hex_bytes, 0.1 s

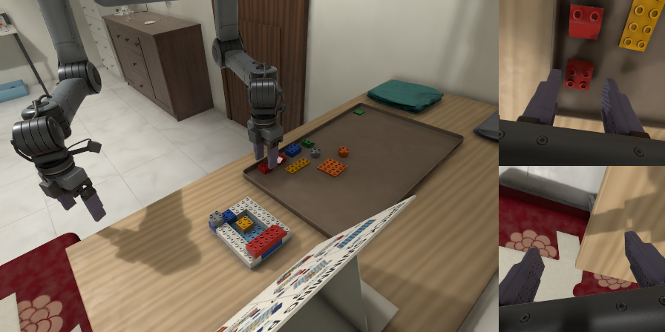R -442 482 493, 0 100 0, 91 1 -41, 94. L 11 510 689, 0 100 0, 63 0 -78, 48. Base. Camera 560, -5 61 79, 100 7 0

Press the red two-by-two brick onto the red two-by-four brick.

8008008008008008000007FE8028408008008007DA800800800
